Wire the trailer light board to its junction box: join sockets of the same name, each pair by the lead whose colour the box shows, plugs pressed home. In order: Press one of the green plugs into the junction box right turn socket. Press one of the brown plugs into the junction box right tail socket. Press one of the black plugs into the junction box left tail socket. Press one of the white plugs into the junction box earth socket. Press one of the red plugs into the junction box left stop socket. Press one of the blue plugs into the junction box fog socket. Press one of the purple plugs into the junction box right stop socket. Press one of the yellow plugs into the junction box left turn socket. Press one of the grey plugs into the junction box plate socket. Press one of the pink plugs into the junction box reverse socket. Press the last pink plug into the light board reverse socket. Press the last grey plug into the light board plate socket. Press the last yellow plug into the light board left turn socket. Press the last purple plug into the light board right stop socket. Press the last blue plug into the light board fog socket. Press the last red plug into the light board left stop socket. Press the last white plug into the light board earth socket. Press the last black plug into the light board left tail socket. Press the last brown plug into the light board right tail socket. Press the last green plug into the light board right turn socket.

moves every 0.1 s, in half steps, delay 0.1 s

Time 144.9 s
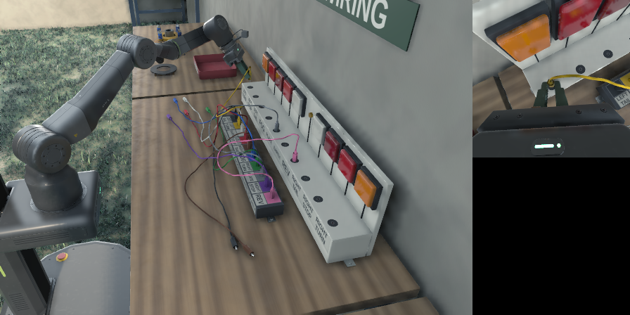C535 R512650609556582487478500402013e415602551

R499508497
R499502497
hold
hold
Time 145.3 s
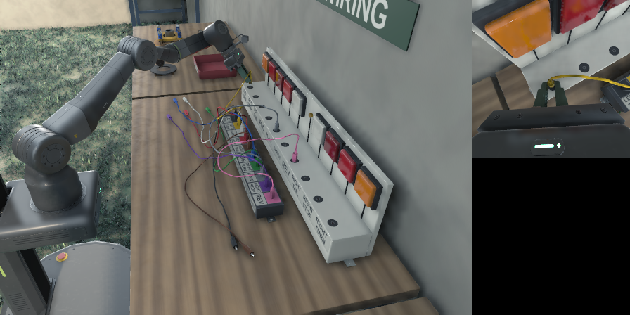C535 R512654609557581487478500402013e415603551

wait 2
R497496496
R498496495
R498496495
hold
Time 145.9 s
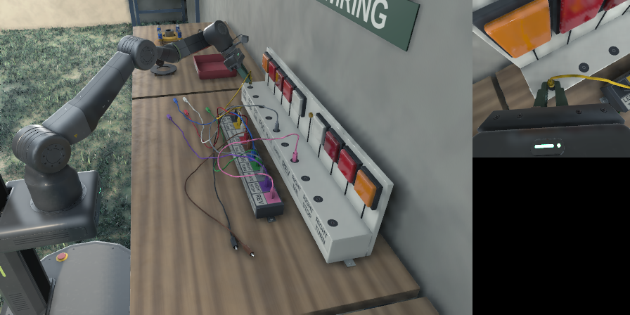C535 R512653609557581487478500402013e415603551

hold
R497504496
R497510496
R499514497
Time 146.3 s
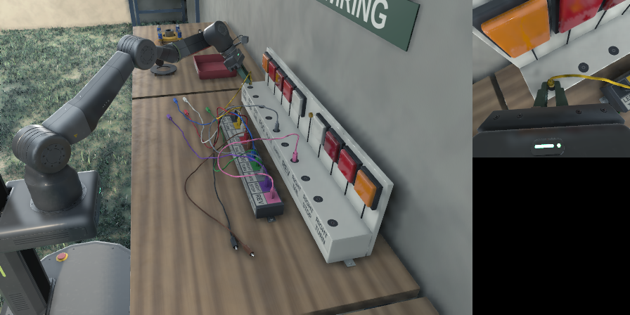C535 R512654609557581487478500402013e415602551

R499516497
R499518497
R497524496
R499528497
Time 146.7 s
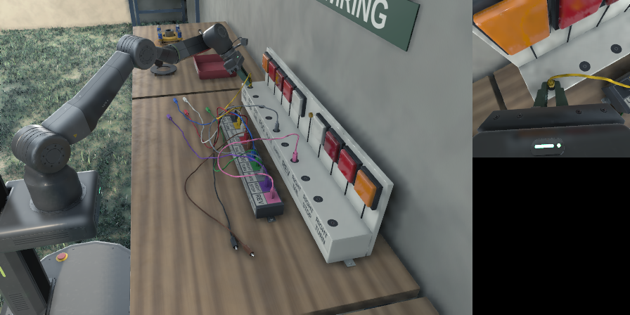C535 R512656609558581488478501402013e415602551

R499532497
R499526497
R499510497
R499504497
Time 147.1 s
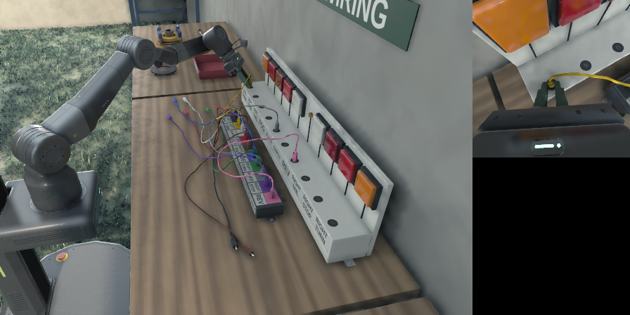C535 R512657609558580487478501402013e415602551

R499498497
R499496497
hold
hold
